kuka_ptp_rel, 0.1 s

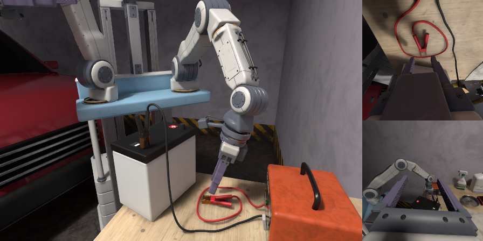R joints 61 4 118 68 115 66, 551 -253 519, 47 88 -7, 85 -47 -24, 80. L joints -11 54 85 20 51 46, 726 37 65, -20 -23 -95, 76 -65 0, 44. Torso joints 834. Camera 1124 -248 411, -85 41 -32, 44 90 -3

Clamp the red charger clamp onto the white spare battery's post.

L: PTP_REL {A1 -0.03, A2 1.06, A3 -0.13, A4 0.59, A5 -0.78, A6 -0.41}
